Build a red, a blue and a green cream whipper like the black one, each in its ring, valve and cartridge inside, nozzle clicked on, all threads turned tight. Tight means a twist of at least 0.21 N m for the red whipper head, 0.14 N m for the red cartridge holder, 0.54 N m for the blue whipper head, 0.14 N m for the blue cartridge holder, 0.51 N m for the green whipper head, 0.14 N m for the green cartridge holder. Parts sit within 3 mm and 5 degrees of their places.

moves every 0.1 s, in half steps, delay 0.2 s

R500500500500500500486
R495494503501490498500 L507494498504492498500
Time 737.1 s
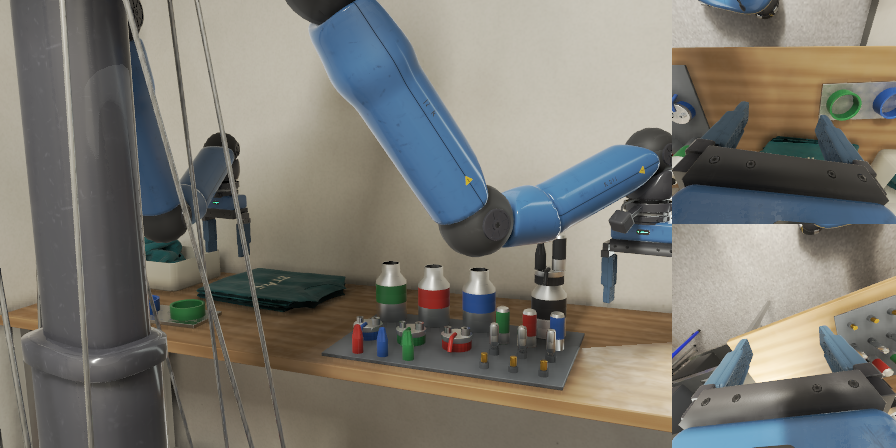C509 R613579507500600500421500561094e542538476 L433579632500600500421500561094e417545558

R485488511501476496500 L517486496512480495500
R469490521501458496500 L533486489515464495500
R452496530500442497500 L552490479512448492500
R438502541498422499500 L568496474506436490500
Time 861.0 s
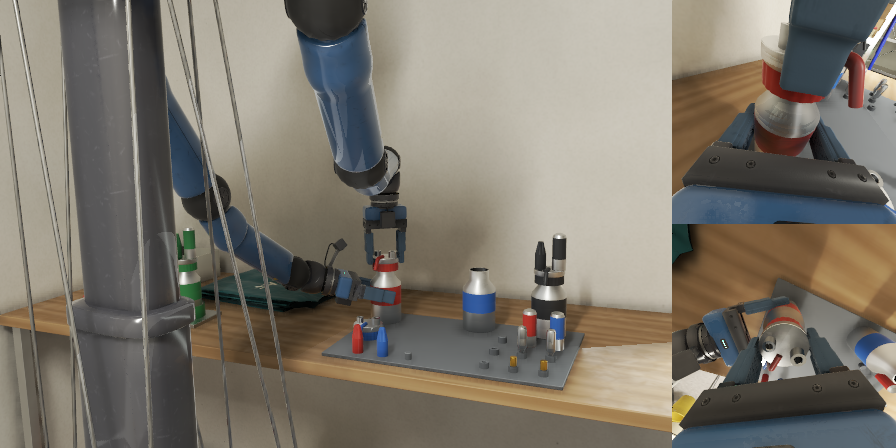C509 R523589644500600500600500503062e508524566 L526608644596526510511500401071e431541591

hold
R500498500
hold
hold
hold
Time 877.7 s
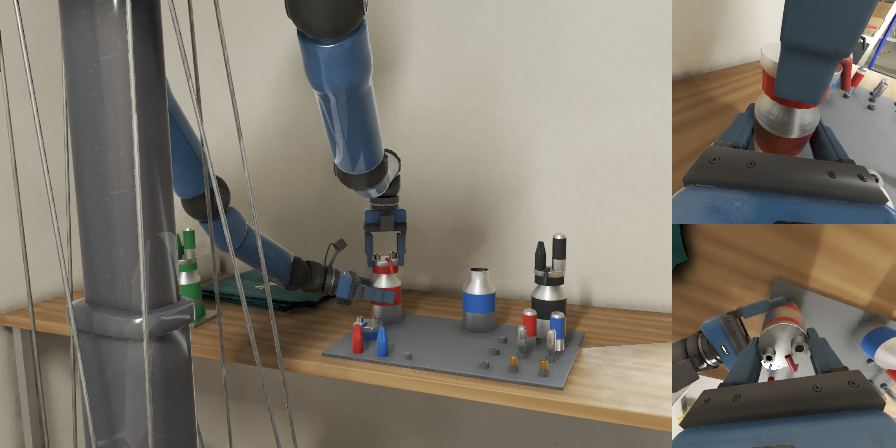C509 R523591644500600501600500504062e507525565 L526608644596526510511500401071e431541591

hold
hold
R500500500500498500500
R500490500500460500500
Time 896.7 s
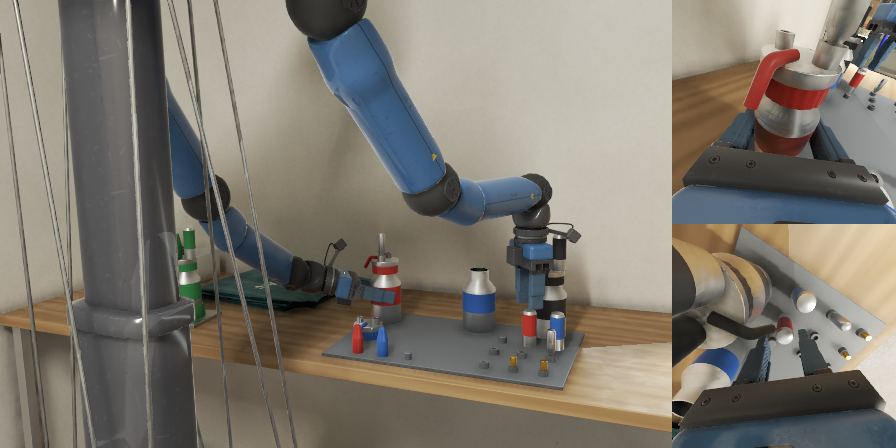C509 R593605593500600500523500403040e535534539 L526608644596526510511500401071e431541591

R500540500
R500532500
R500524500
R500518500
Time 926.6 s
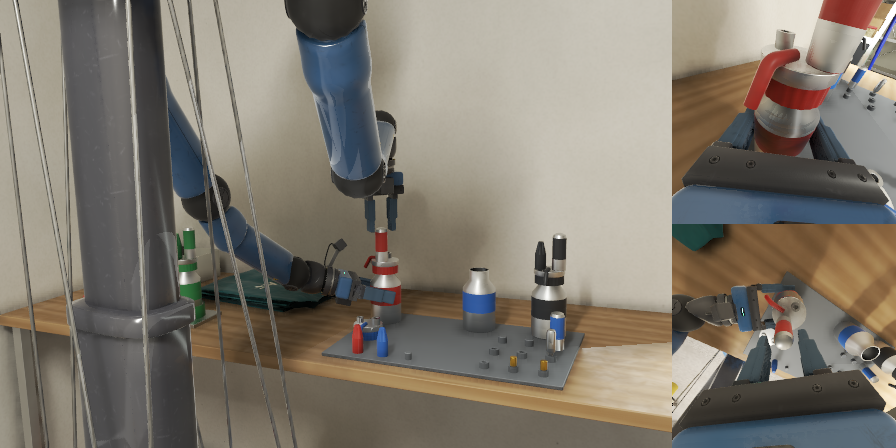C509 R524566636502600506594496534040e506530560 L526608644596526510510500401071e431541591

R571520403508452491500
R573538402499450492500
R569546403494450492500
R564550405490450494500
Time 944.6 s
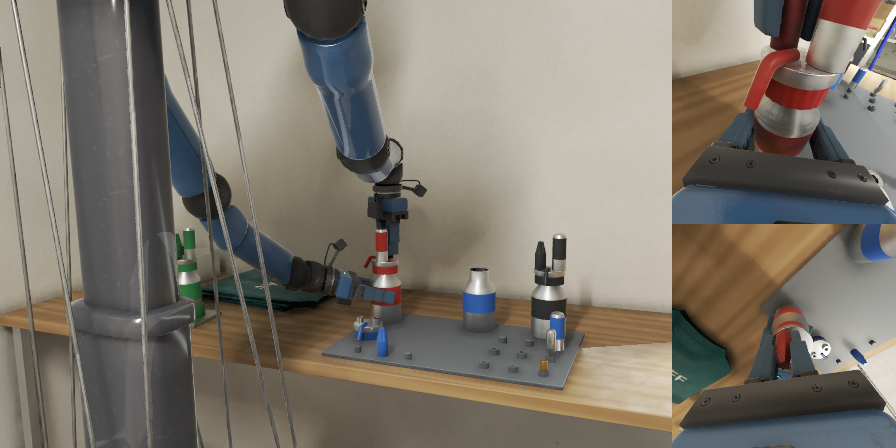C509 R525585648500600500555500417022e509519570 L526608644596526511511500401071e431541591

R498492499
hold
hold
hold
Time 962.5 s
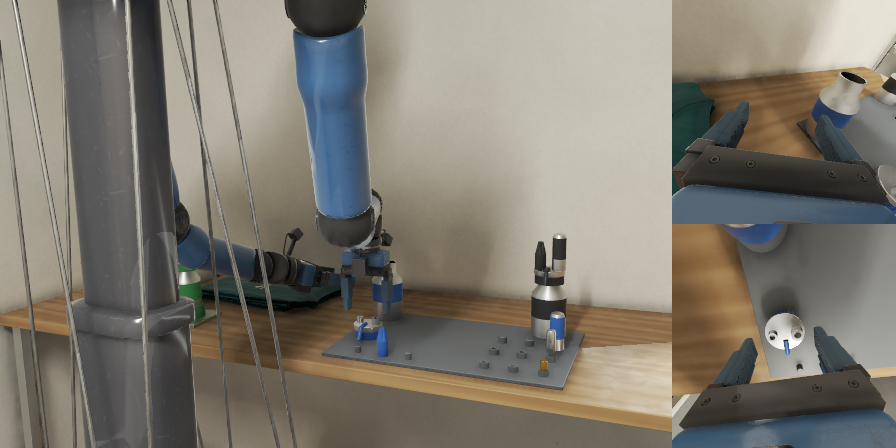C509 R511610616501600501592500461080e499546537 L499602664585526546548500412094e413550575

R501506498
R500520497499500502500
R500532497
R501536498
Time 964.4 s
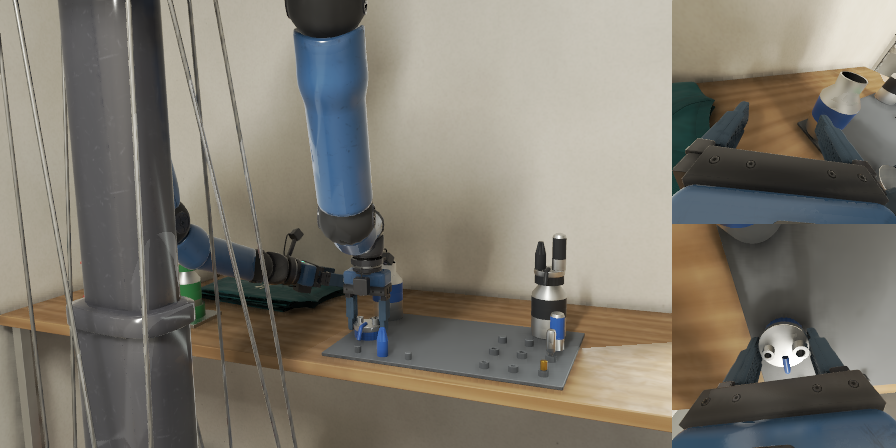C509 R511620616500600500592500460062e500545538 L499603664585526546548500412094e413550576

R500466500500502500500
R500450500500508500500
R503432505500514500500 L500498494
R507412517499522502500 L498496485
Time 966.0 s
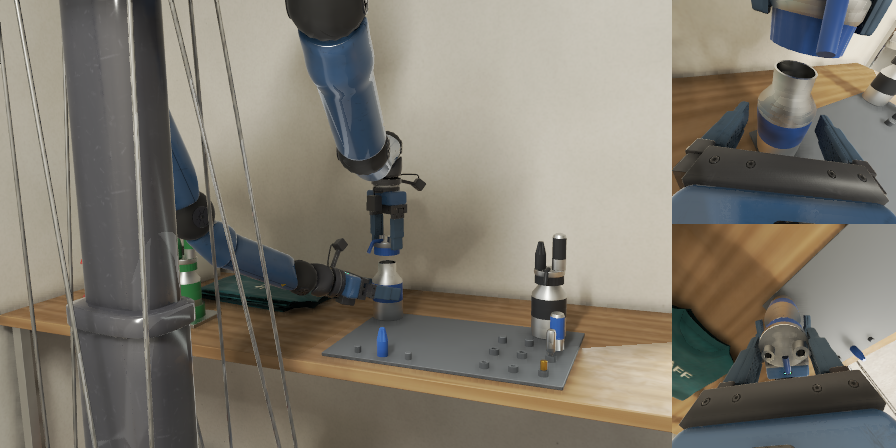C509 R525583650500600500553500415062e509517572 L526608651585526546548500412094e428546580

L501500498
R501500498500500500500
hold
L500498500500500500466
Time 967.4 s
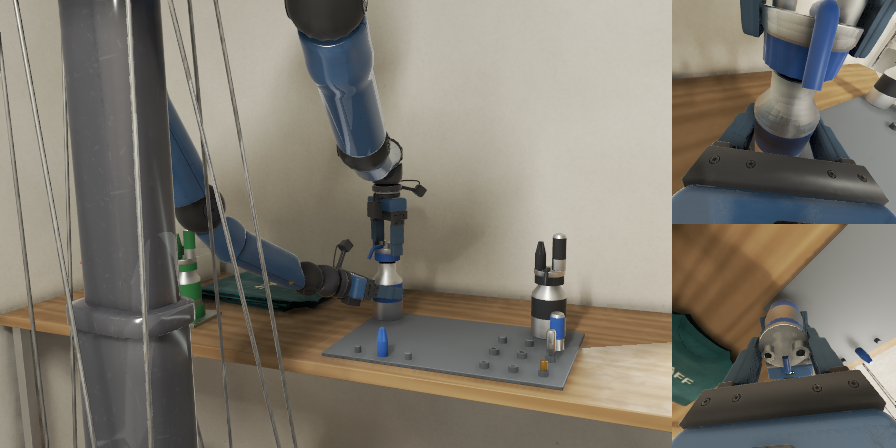C509 R525585650500600500552500415062e509517572 L528608651585526546548501412071e430545581

R499506502500498500500
R499508502
R500508500
R498508499
R498510499
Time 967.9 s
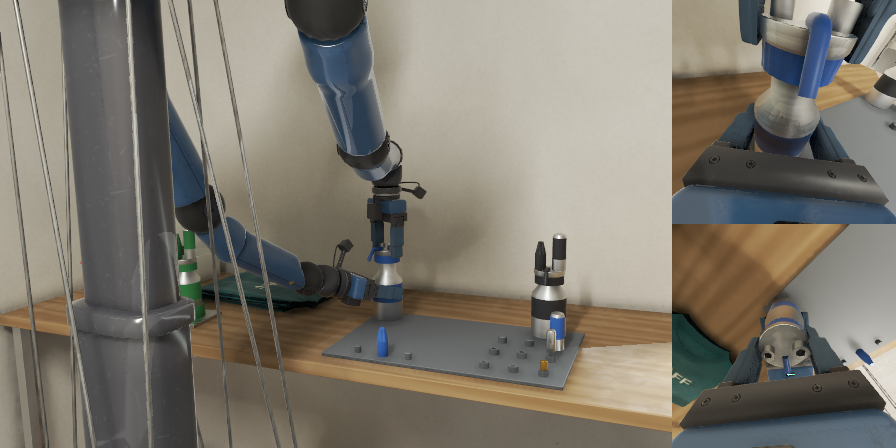C509 R525586650500600500553500415062e509516573 L527608651585526546548501412071e430545581

R500510500
R500508500
hold
hold
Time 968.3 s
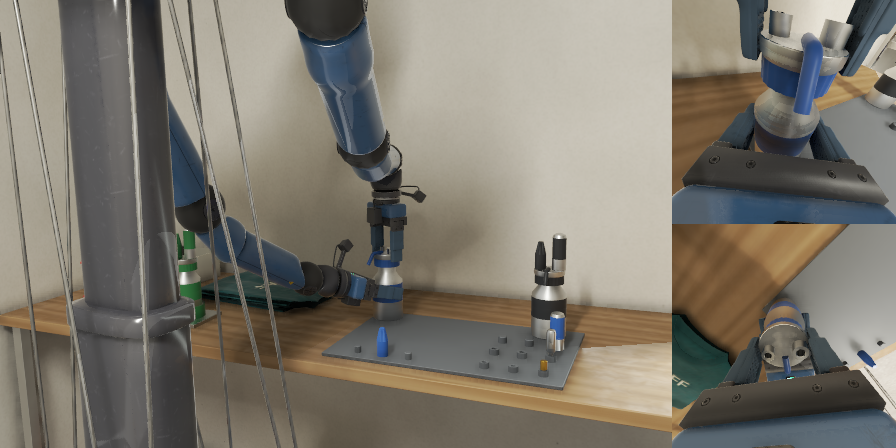C509 R525589650500600500553500415062e509515573 L527608651585526546548501412071e430545581

R500502500500548500500
R500502500500598500500
R500502500500616500500
R500502500500616500500
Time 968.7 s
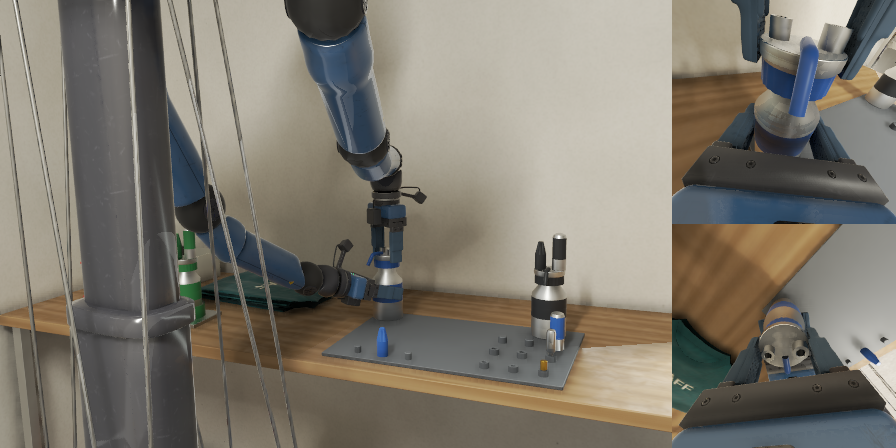C509 R525589650500600500531500405062e509515573 L527608651585526546548500412071e430545581

R501502498500616500500
R501502498500616500500
R498502499500616500500
R498502499500616500500
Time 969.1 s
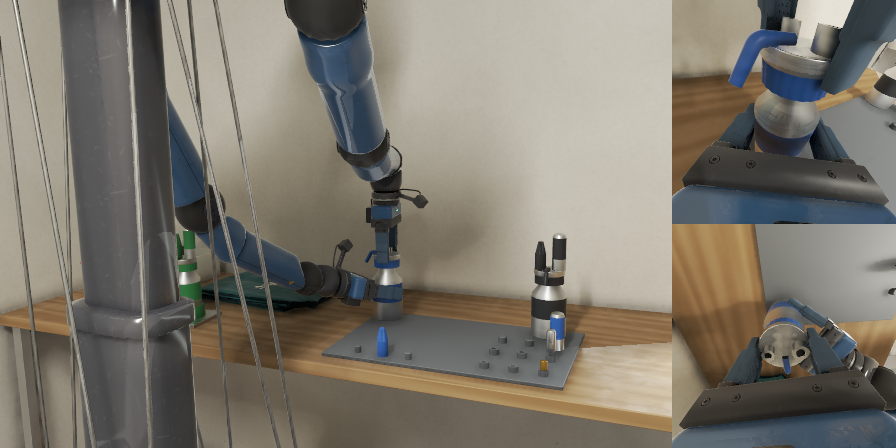C509 R525589650500600500447500415062e509516573 L527608651585526546548501412071e430545581

R498502499500616500500
R500502500500616500500
R500502500500616500500
R500502500500616500500
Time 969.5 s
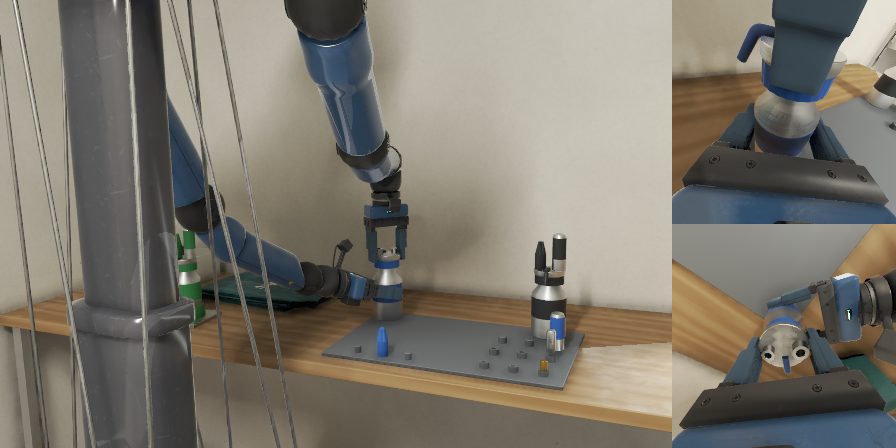C509 R524589650500600500401500487062e509516573 L527608651585526546548501412071e430545581

R500502500500616500500
R500502500500616500500
R500502500500616500500
R499502502500616500500
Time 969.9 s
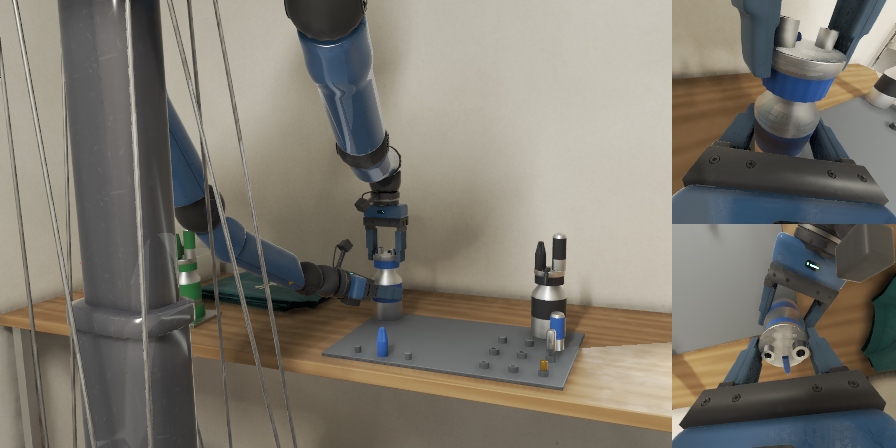C509 R524589650500600500427500568062e509516573 L527608651585526546548501412071e430545581

R499502502500616500500
R500502500500616500500
R500502500500616500500
R502502501500616500500
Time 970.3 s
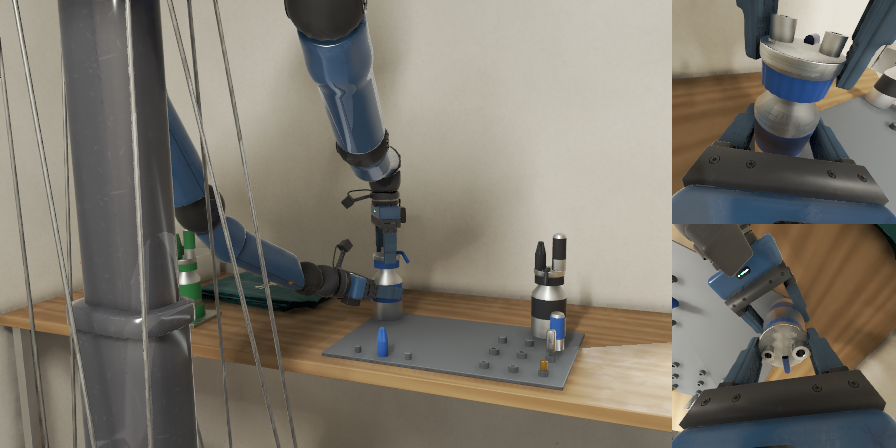C509 R524589650500600500516500599062e509515573 L527608651585526546548501412071e430545581

R502502501500616500500
R502502501500616500500
R502502501500616500500
R502502501501608498500
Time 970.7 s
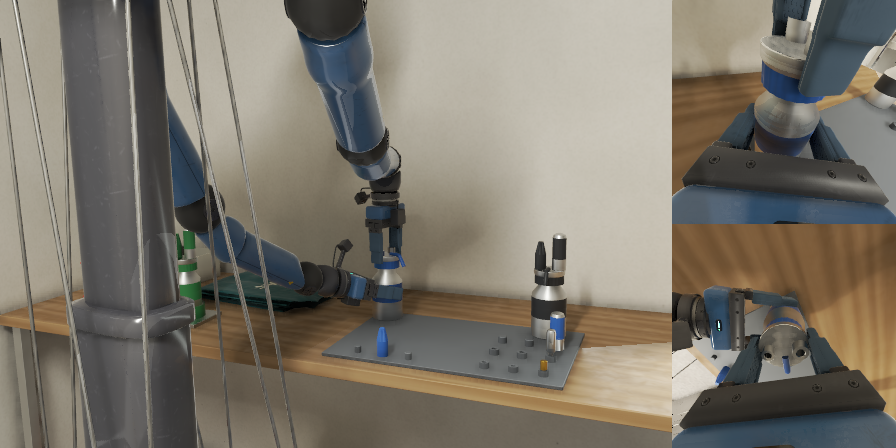C509 R524589650500600499580500560062e509514574 L527608651585526546548501412071e430545581

R502502501501568498500
hold
hold
hold
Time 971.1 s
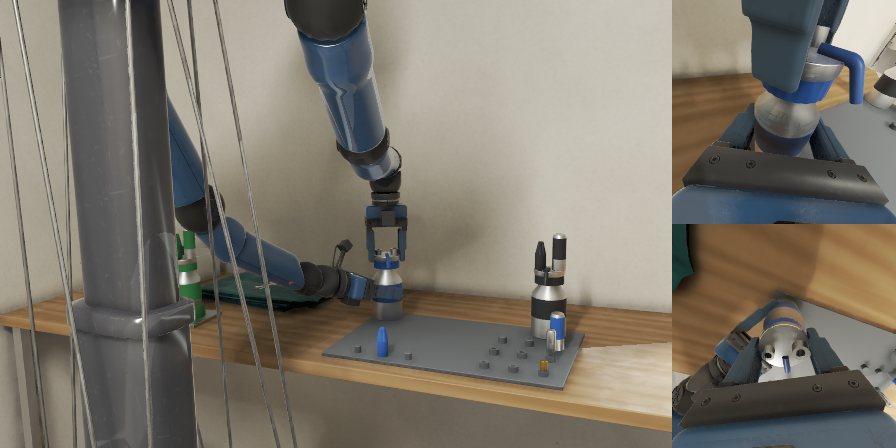C509 R524589650500600500600500501062e509515574 L527608651585526546548500412071e430545581

R500500500500500500500
hold
hold
hold
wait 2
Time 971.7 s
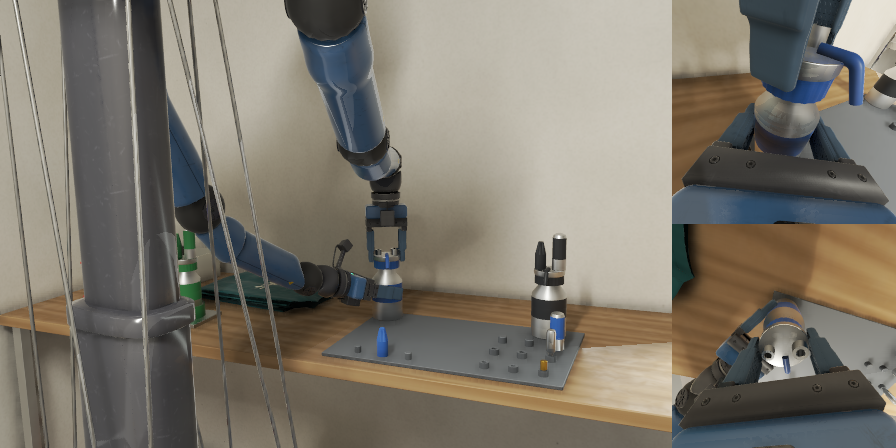C509 R524589650500600500600500501062e509515574 L527608651585526547548500412071e430545581

hold
hold
R500500500500500500516
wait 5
R500496500500490500500
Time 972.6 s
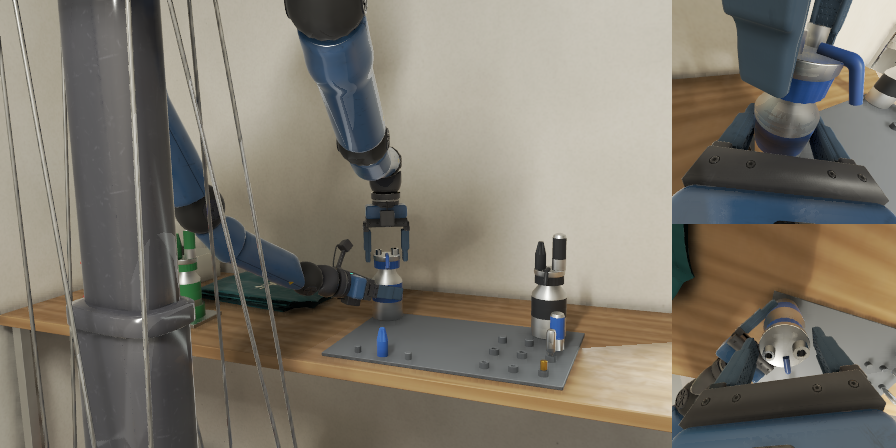C509 R524590650500600500600500501078e509515574 L527608651585526547548501412071e430545581

R500484500500452500500
R500474500500414500500
R500472500500398500500
R501474498500396500500
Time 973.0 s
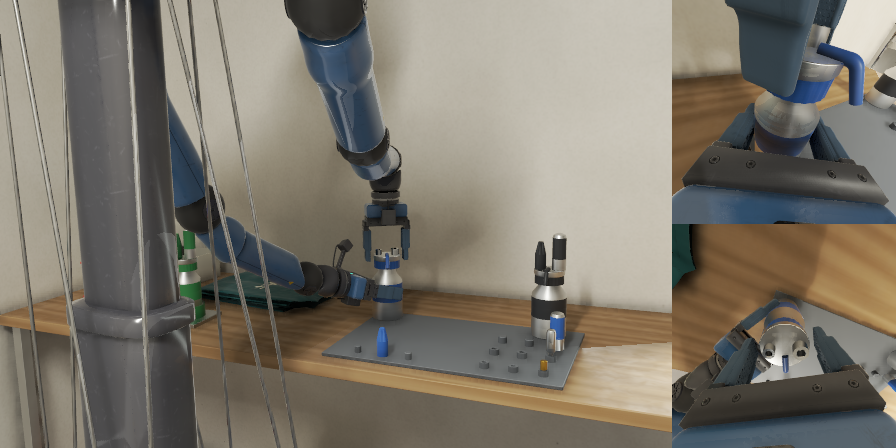C509 R524587650500600500597500526078e509515573 L527608651585526546548501412071e430545581

R501484498500394500500
R500494500500392500500
R500498500500390500500
R500498500500390500500
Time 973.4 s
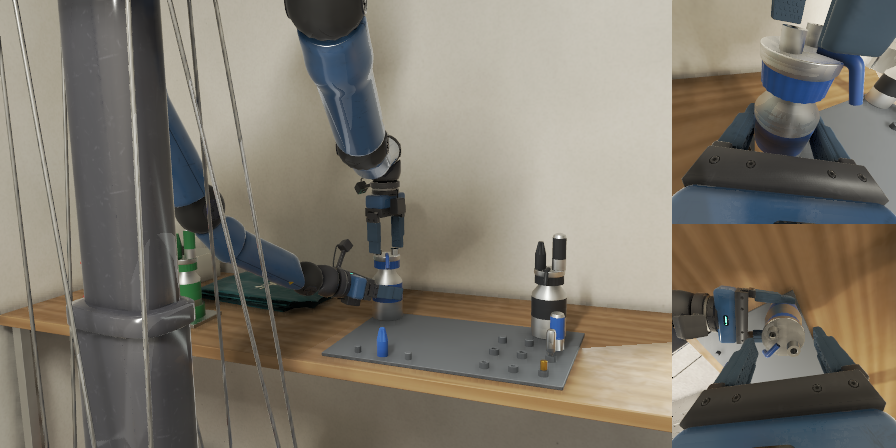C509 R524583650500600500549500587078e509516572 L527608651585526546548501412071e430545581

R501500498500390500500
R500500500499390502500
R498500499499390502500
R500498500500390500500
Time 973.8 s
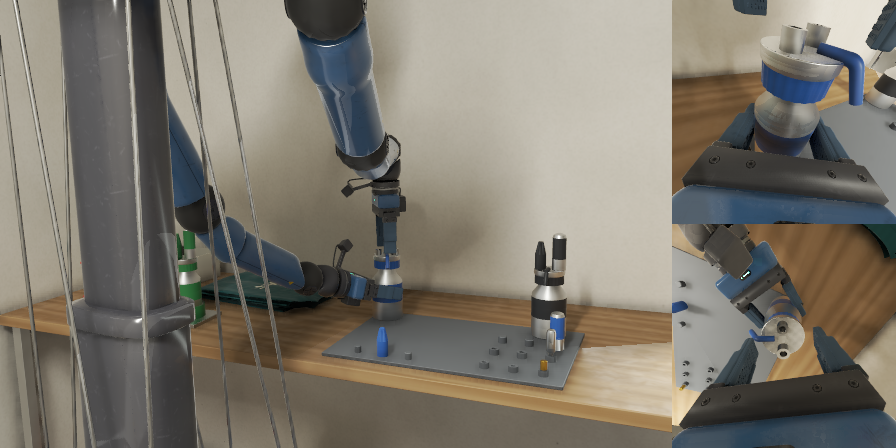C509 R524583650500600500468500595078e509516572 L527608651585526546548501412071e430545581

R501498498500390500500
R500498500500390500500
R500500500500390500500
R498500499500390500500
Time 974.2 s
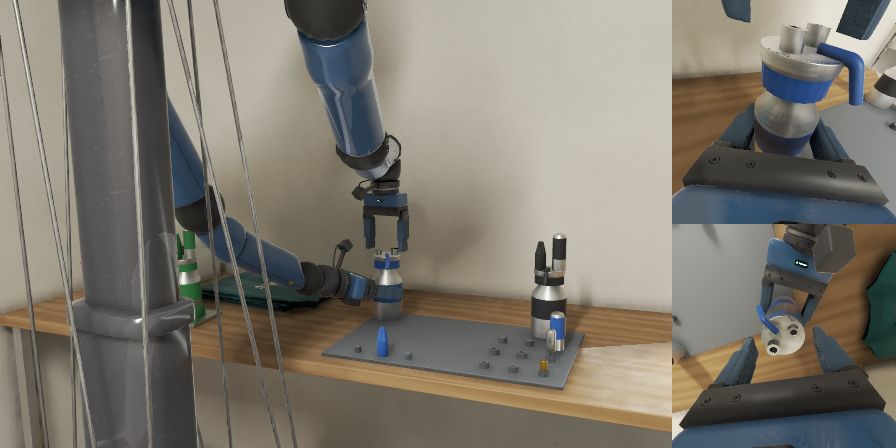C509 R524582650500600500408500540078e509517572 L527608651585526546548501412071e430545581

R500498500500390500500
R500498500500390500500
R500500500500390500500
R500500497500392500500
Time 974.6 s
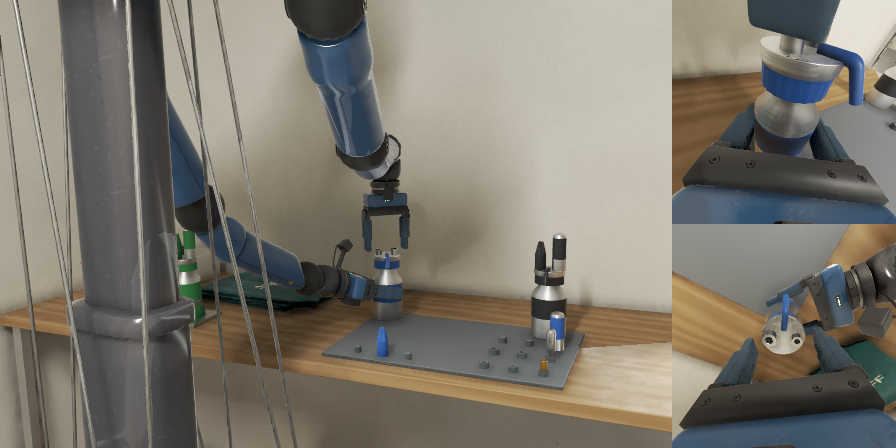C509 R524582650500600500414500450078e509517572 L527608651585526546548501412071e430545581

R500498500500392500500
R500498500500390500500
R500500500500390500500
R498500499500390500500
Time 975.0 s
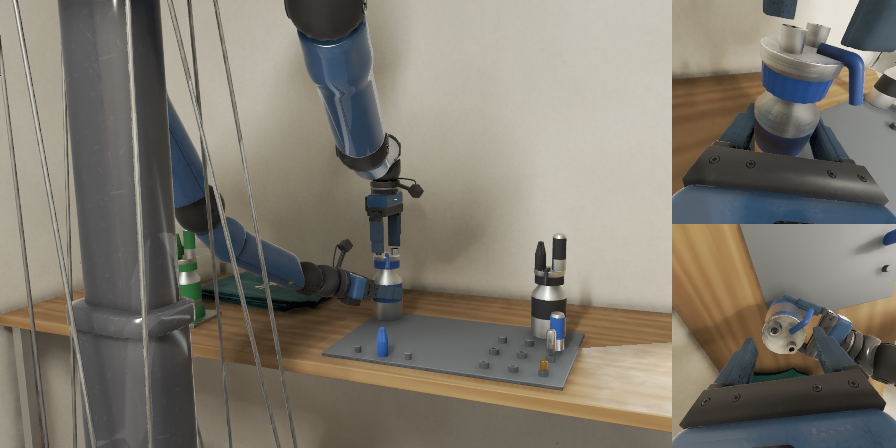C509 R524582650500600500469500405078e509517572 L527608651585526546548501412071e430545581

R500498500500390500500
R501502498500394500500
R501514498500412500500
R500526500500428500500
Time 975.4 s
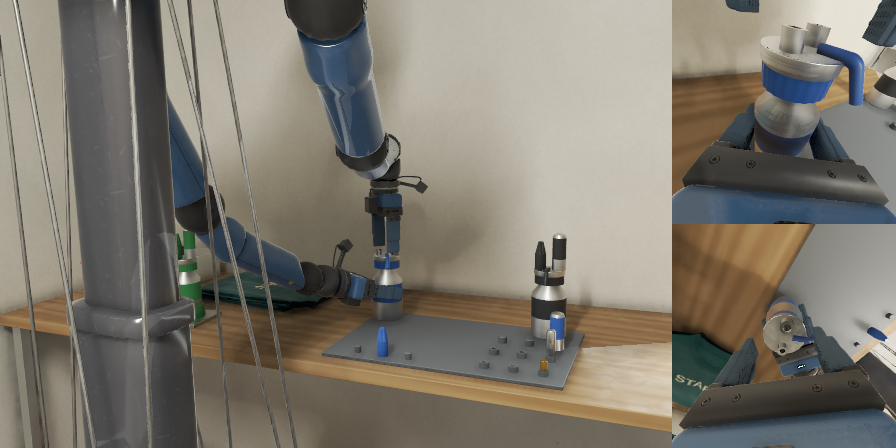C509 R524582650500600500549500413078e509517572 L527608651585526546548501412071e430545581

R500528500500434500500
R500526500500444500500
R500516500502466501500
hold
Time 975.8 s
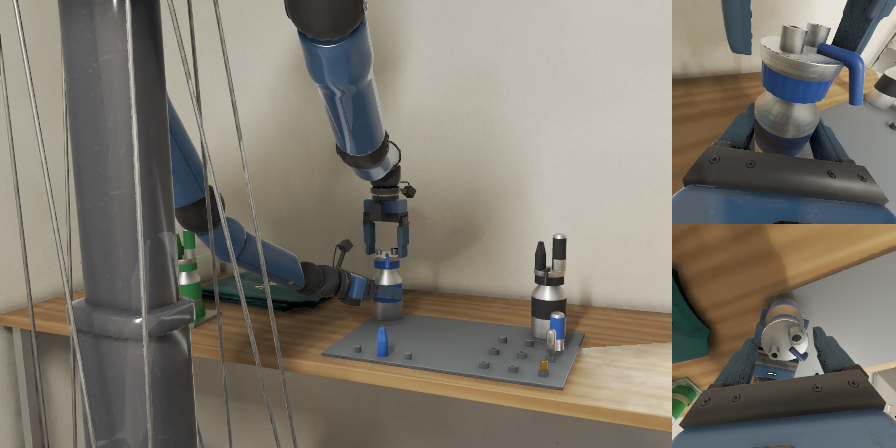C509 R524588650500600500588500452078e509515573 L527608651585526546548501412071e430545581

R500500497500500500500
hold
R500498500500500500474
hold
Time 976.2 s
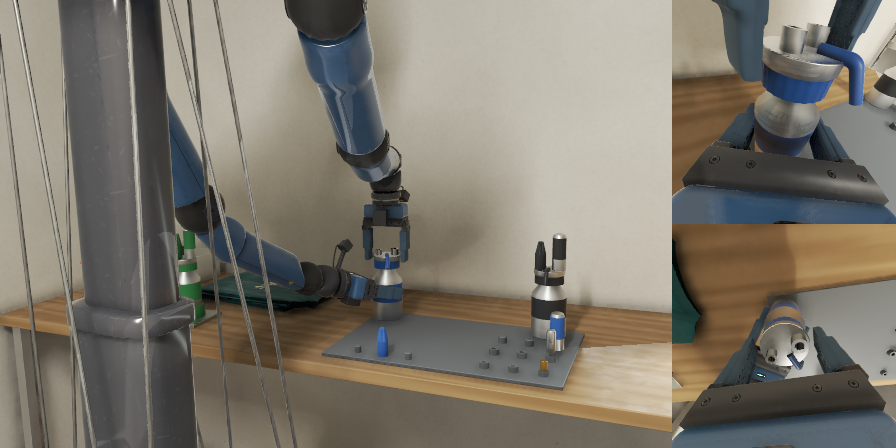C509 R524589650500600500592500460078e509516573 L527608651585526547548501412071e430545581

hold
hold
hold
hold
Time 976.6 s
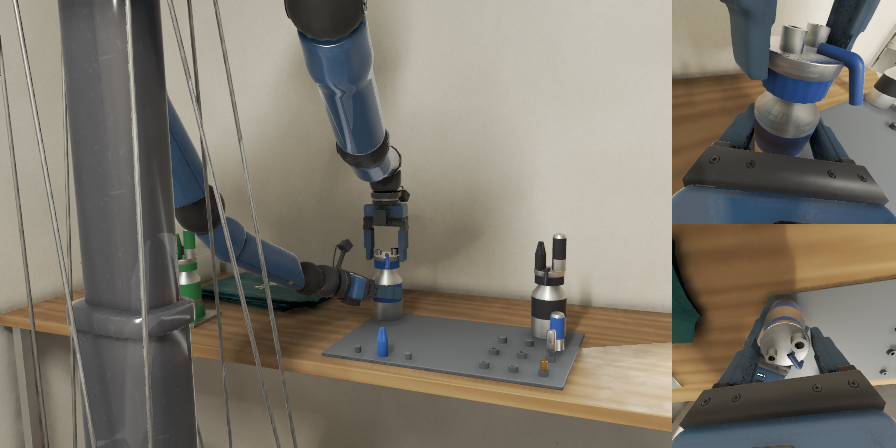C509 R524589650500600500592500460063e509516573 L527608651585526546548500412071e430545581

R498500499500512500500
R498500499500556500500
R500500497500598500500
R500500497500614500500
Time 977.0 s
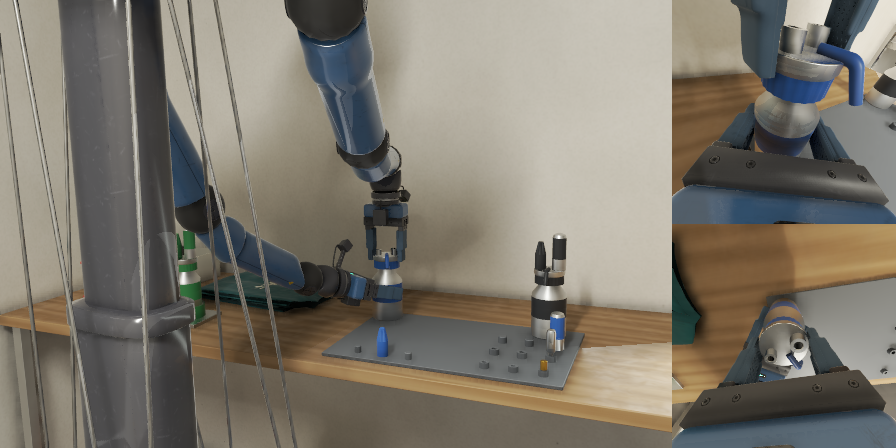C509 R524589650500600500588500452062e509516573 L527608651585526546548500412071e430545581

R500500497499618502500
R498500499499618502500
R498500499500618500500
R498500499500618500500
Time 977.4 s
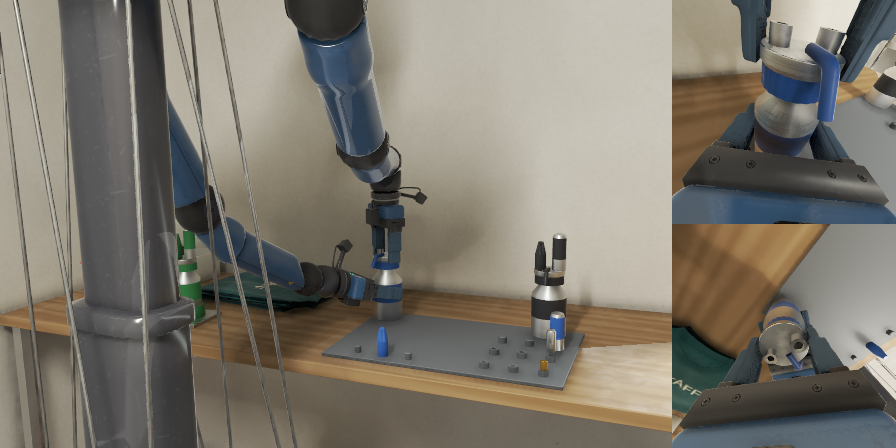C509 R524589650500600500521500402062e509516573 L527608651585526546548501412071e430545581

R500500500499620502500
R500500500499620502500
R500500497500618500500
R500500497500618500500
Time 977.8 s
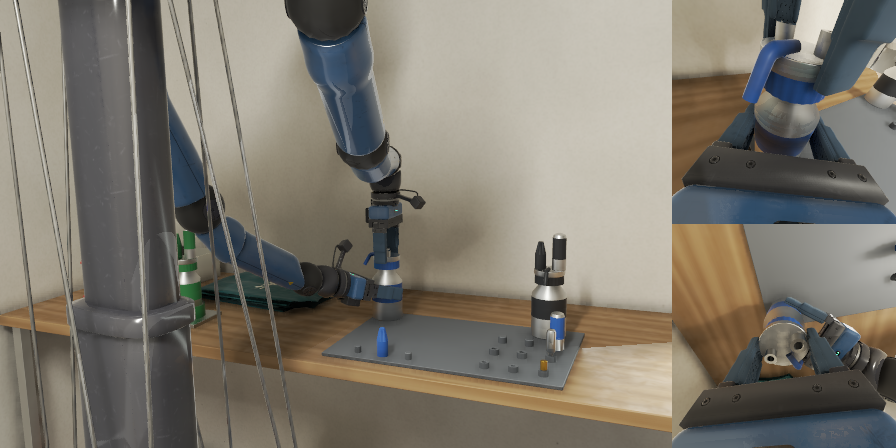C509 R524589650500600500436500423062e509515573 L527608651585526546548501412071e430545581

R498500499500618500500
R500500500500620500500
R500500500500618500500
R500500500500618500500
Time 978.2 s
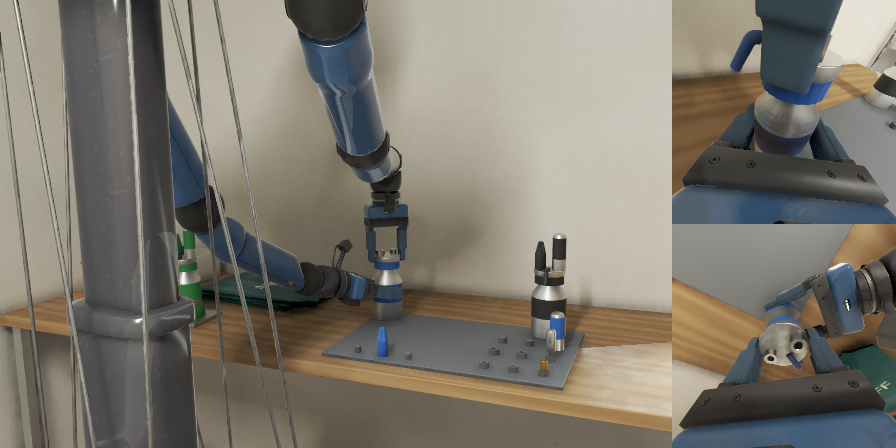C509 R524589650500600500400500501062e509516573 L527608651585526546548501412071e430545581

R498500499500618500500
R498500499500620500500
R500500497500618500500
R500500497500618500500
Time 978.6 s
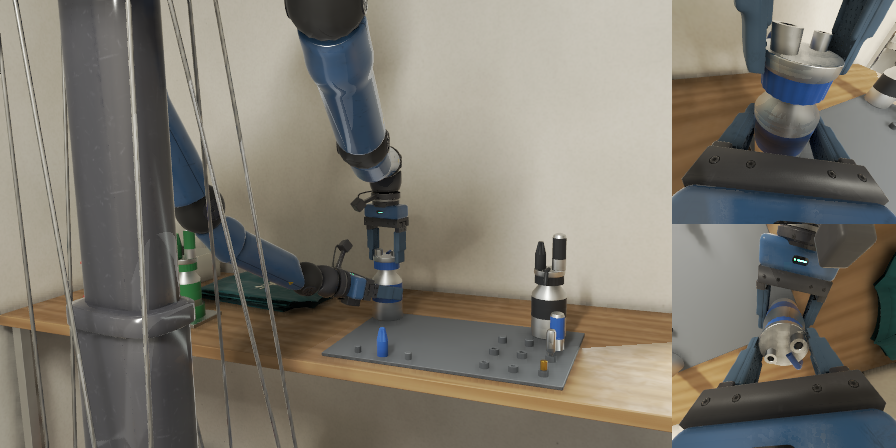C509 R524589650500600500439500579062e509516573 L527608651585526546548501412071e430545581

R500500500500620500500
R500500500500620500500
R498500499500618500500
R498500499500618500500
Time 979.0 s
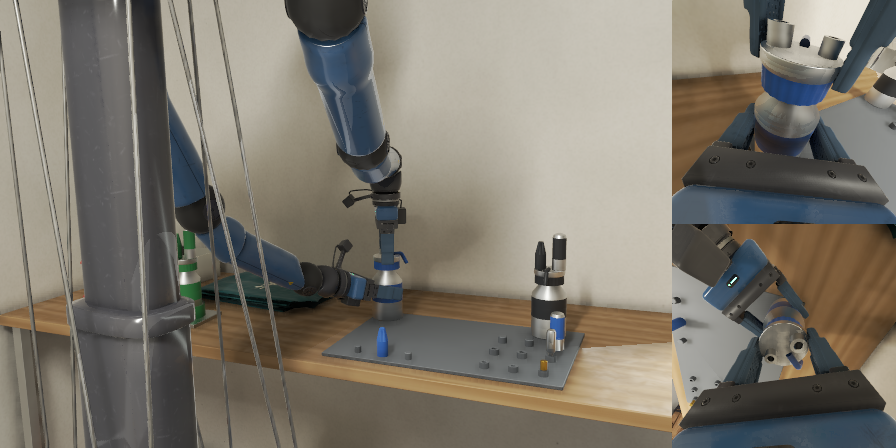C509 R524589650500600500524500597062e509516573 L527608651585526546548501412071e430545581

R498500499500618500500
R498500499500618500500
R498500499500608500500
R500500500498564499500
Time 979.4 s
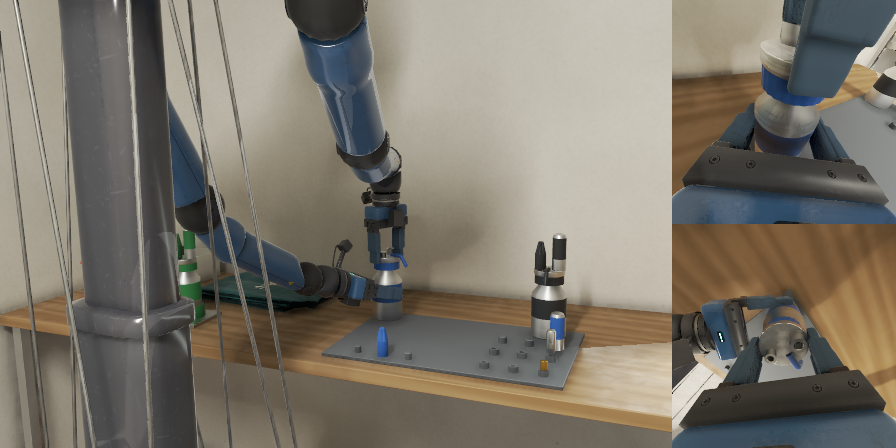C509 R524590650500600500591500542062e509516572 L527608651585526546548501412071e430545581

hold
R500500497500504500500
R500500497
hold
